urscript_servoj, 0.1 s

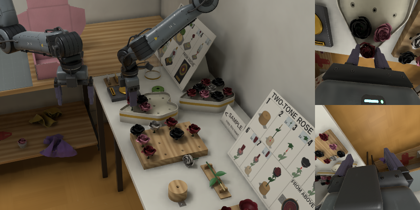R joints 13 -6 -46 96 16 -111 31, 388 55 261, 0 0 -100, 0 -100 0, 94. L joints 22 58 -87 118 -43 -54 50, 153 242 97, 0 2 -100, 97 26 0, 43. Torso joints 633. Base. Camera 1568 247 1048, -82 6 -57, 7 100 1
servoj([0.2341, -0.1068, -0.8052, 1.6784, 0.2748, -1.9298, 0.5483]) # right
rq_move(0) # right
servoj([0.3778, 1.0129, -1.5271, 2.0590, -0.7533, -0.9389, 0.8773]) # left
rq_move(139) # left
set_torso([0.633])
set_base([0.000, 0.000, 0.0000])

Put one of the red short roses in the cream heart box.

servoj([0.3643, 0.9906, -1.5430, 2.0003, -0.6806, -0.9238, 0.8127]) # left
rq_move(112) # left
set_base([0.000, 0.000, 0.0003])
